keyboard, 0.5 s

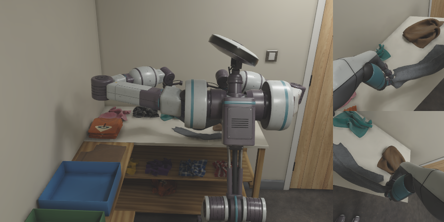R 352 811 1780, 2 94 -35, 31 32 89, 0, tips 20 47 154, 30 63 155, 5 60 154. L 40 804 1882, -6 98 -16, -31 -17 -93, 0, tips 19 -52 152, 33 -64 155, 6 -60 153. Base. Camera 1815, 0 41 91, 100 0 0

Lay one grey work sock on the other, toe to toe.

R> a2 s4 k1 q1 l1 L> a3 f8 s1 e1
